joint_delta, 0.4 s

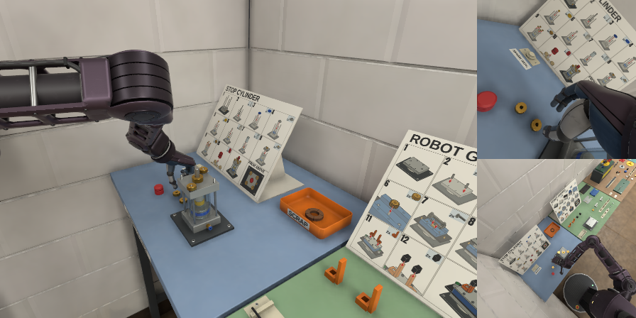R joints 95 23 -126 110 37 -54 100, 494 -13 920, 0 0 -100, 97 25 0, 33, tips 12 17 104, 20 62 106, 5 62 105, -8 33 55, -18 33 50. Torso joints 725. Base. Camera 275 -691 1328, 46 77 -44, 86 -52 -1

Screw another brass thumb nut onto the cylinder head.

R449500506472456500506501t500499500r500500500l500500500 B500500500
